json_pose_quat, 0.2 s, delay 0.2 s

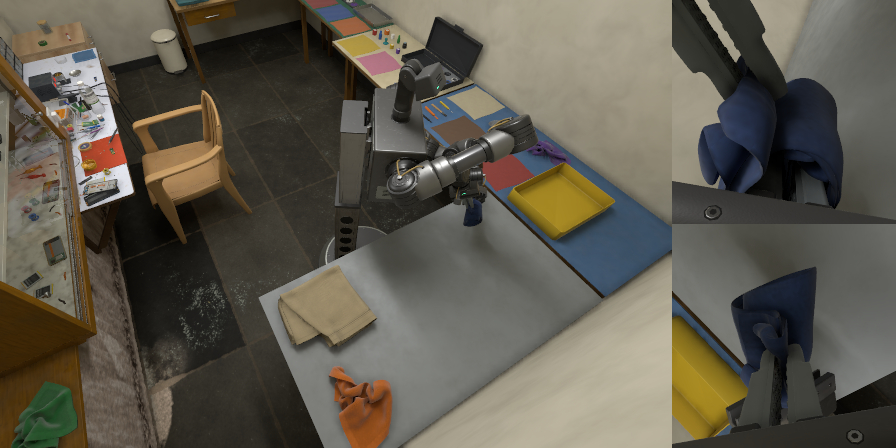R 404 -85 941, 51 -6 -86, -85 10 -52, 7. L 437 -107 898, -11 -98 -14, -29 17 -94, 5. Base. Camera -115 -977 2038, -3 56 -83, 100 7 1
{"right": {"position": [0.404, -0.085, 0.941], "rotation": [0.179, -0.642, 0.719, -0.199], "gripper": 0.007}, "left": {"position": [0.437, -0.107, 0.898], "rotation": [0.138, 0.074, -0.751, 0.642], "gripper": 0.005}, "base": [0.000, 0.000, 0.000]}

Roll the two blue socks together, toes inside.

{"right": {"position": [0.408, -0.085, 0.931], "rotation": [0.169, -0.644, 0.721, -0.192], "gripper": 0.005}, "left": {"position": [0.451, -0.109, 0.900], "rotation": [0.052, -0.025, -0.754, 0.654]}}
